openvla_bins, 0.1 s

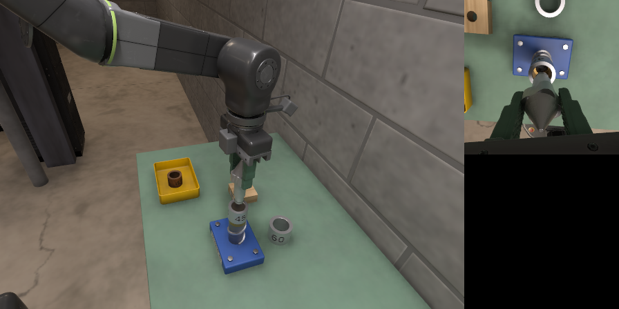R 18 44 551, -5 80 60, 48 54 -69, 38. Camera 600, 5 -80 -60

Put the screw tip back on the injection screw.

128 133 132 128 128 128 64
